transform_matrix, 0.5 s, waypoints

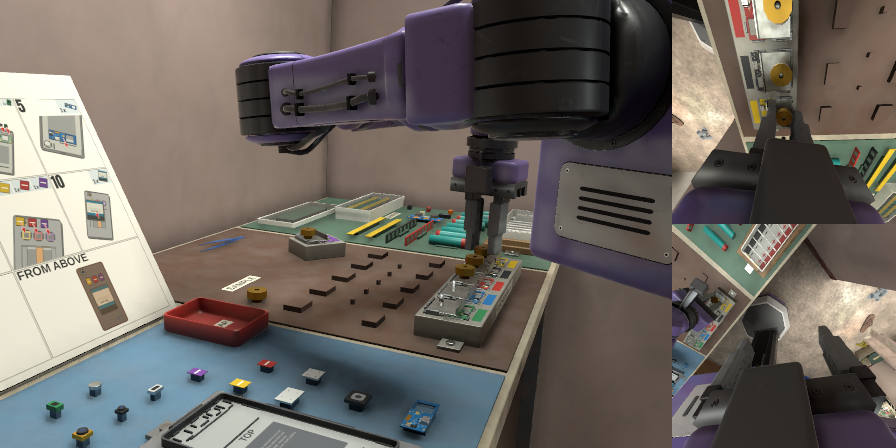R 337 -258 308, 0 0 -100, 0 -100 0, 94. L 376 -28 50, 0 0 -100, 93 38 0, 23. Base. Camera -241 587 252, 84 -50 -21, -50 -86 3
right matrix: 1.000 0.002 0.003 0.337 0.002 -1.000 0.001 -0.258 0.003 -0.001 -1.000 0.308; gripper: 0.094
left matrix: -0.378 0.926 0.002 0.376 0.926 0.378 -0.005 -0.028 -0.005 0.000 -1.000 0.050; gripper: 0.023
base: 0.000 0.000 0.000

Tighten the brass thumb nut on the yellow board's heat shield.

right matrix: 1.000 0.001 0.002 0.338 0.001 -1.000 0.001 -0.257 0.002 -0.001 -1.000 0.308
left matrix: -0.370 0.929 0.001 0.377 0.929 0.370 -0.002 -0.028 -0.002 0.000 -1.000 0.049; gripper: 0.039
